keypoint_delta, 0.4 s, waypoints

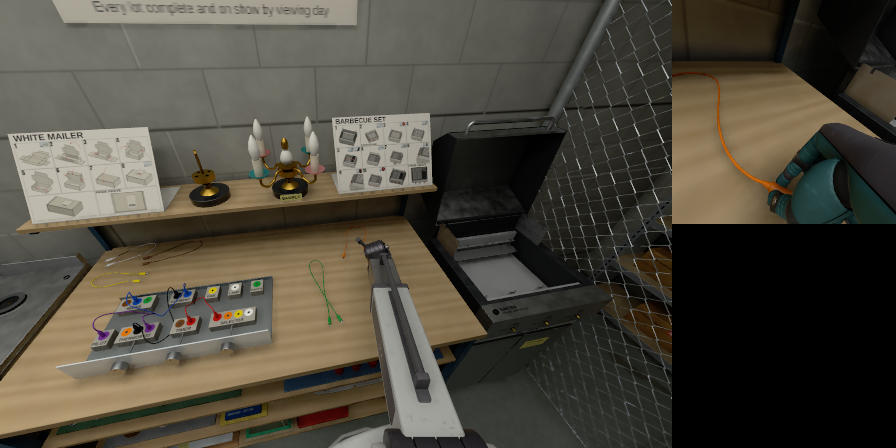R 172 796 747, -23 95 21, 76 4 65, 0, tips 16 42 122, 16 63 122, 7 33 72, -8 29 65, -17 31 57. Base. Camera 825, 0 61 79, 100 0 0

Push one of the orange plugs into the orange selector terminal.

R525515471497501497504501502t501513495i502488497m500500499r500500499l501500500 B500500500
